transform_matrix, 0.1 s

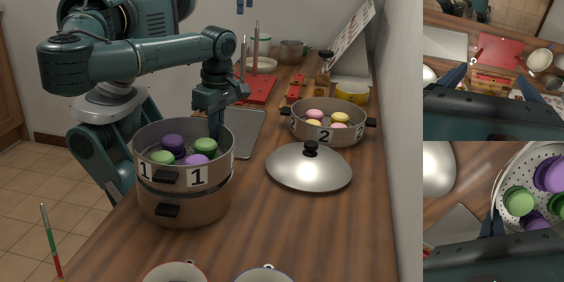R 360 -265 122, -1 -1 -100, -36 -93 1, 3. L 282 281 298, 0 0 -100, 0 100 0, 110. Base. Camera 601 -1021 552, -27 83 -49, 95 32 0
right matrix: 0.932 -0.361 -0.009 0.360 -0.361 -0.932 -0.009 -0.265 -0.005 0.011 -1.000 0.122; gripper: 0.003
left matrix: -1.000 0.000 -0.001 0.282 0.000 1.000 -0.001 0.281 0.001 -0.001 -1.000 0.298; gripper: 0.110
base: 0.000 0.000 0.000

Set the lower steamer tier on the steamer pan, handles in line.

right matrix: 0.932 -0.361 -0.014 0.359 -0.362 -0.932 -0.022 -0.264 -0.005 0.025 -1.000 0.110; gripper: 0.000
left matrix: -1.000 0.001 -0.001 0.282 0.001 1.000 -0.001 0.281 0.001 -0.001 -1.000 0.298
